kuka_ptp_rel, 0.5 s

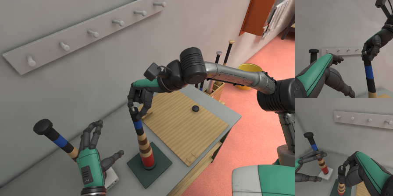R joints 150 22 -88 73 -71 74 -109, 538 57 458, -2 55 -84, 100 1 -1, 14, tips 16 26 124, 16 65 126, 6 45 63, -10 43 56, -22 42 51. L joints 80 75 -31 124 70 -31 60, 541 162 412, 55 -71 -44, -66 -5 -75, 96, tips 15 12 123, 21 -106 124, 4 -106 125, -13 -107 122, -28 -104 102. Torso joints 143. Base. Camera 265 175 839, 57 -35 -75, -63 -77 -11

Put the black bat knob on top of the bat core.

R: PTP_REL {A1 -1.46, A2 12.19, A3 1.32, A4 6.60, A5 -0.26, A6 2.46, A7 -4.47}
R: GRIP(39.4)
R: SET_thumb({thumb_x -1.1, thumb_y -18.5, thumb_z 0.1})
R: SET_index({index_x -1.0, index_y 20.3, index_z 0.5})
R: SET_middle({middle_x 0.0, middle_y -2.7, middle_z 8.8})
R: SET_ring({ring_x -0.2, ring_y -2.2, ring_z 7.9})
R: SET_little({little_x 0.5, little_y -1.7, little_z 5.7})
L: PTP_REL {A1 -0.05, A2 0.03, A3 -0.01, A4 -0.04, A5 0.05, A6 0.07, A7 -0.06}
